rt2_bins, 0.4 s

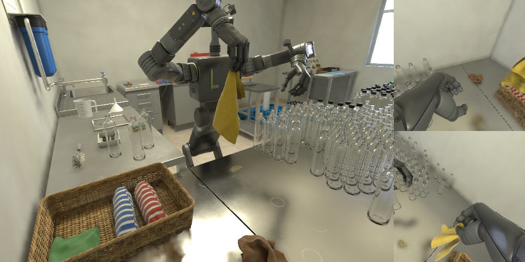R 494 -203 530, -13 8 -99, 93 35 -10, 0, tips 14 47 120, 23 56 125, 3 56 125, -13 51 122, -27 53 109. L 473 75 415, -6 -64 -76, -100 8 1, 31, tips 15 -24 124, 21 -70 125, 4 -70 125, -12 -71 121, -27 -72 110. Base. Camera 1111 -641 604, -84 38 -38, 43 90 -4

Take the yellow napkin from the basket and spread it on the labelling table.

0 127 129 123 128 124 156 255 128 128 128 128 128 128 128 128 128 128 128 128 128 128 128 133 95 132 84 132 131 173 128 128 128 128 128 128 128 128 128 128 128 128 128 128 128 128 128 128
